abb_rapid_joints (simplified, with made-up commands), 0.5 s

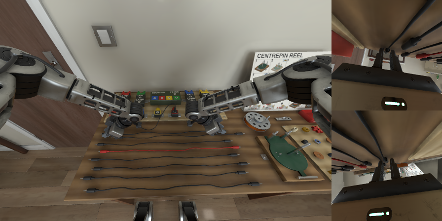R joints 90 22 -129 95 73 -100 -14, 414 -267 21, 1 -77 -64, 100 3 -1, 18. L joints 94 21 -135 97 79 -96 -9, 397 278 17, -3 77 -64, -100 -4 0, 18. Torso joints 412. Base. Head 0 47. Camera 120 0 465, 68 0 -73, 0 -100 0
T_ROB_R: MoveAbsJ [90.1,21.9,-128.5,95.1,73.4,-100.5,-14.0], v10, fine, tool0;
T_ROB_R: g_MoveTo 18.5;
T_ROB_L: MoveAbsJ [93.7,21.1,-134.7,97.4,78.6,-95.9,-8.8], v10, fine, tool0;
T_ROB_L: g_MoveTo 18.5;
Set_torso [412.2];
Set_base [0.0,0.0,0.0];
Set_head [-0.1,46.9];

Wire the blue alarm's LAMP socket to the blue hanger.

T_ROB_R: MoveAbsJ [89.7,21.5,-128.4,93.1,72.9,-100.0,-15.0], v20, fine, tool0;
T_ROB_R: g_MoveTo 18.0;
T_ROB_L: MoveAbsJ [93.7,21.1,-134.7,97.5,78.5,-95.8,-8.7], v10, fine, tool0;
